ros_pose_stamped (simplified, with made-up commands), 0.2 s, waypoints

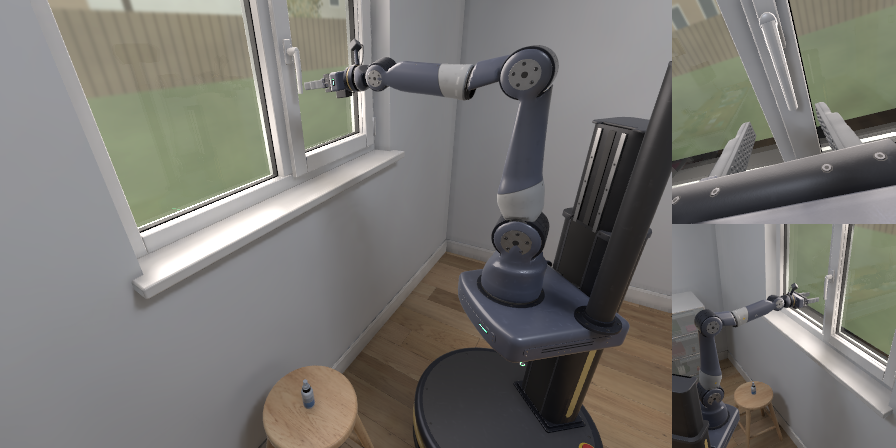R 500 -408 1324, 71 -70 -9, -70 -72 1, 70. Camera 569 665 1395, -7 -89 -45, -99 12 -8
pose: {position: {x: 0.4997, y: -0.4083, z: 1.3245}, orientation: {x: 0.684, y: -0.274, z: 0.625, w: 0.258}}
gripper: {position: 0.0704}

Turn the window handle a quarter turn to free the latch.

pose: {position: {x: 0.4966, y: -0.4176, z: 1.3322}, orientation: {x: 0.681, y: -0.280, z: 0.623, w: 0.263}}
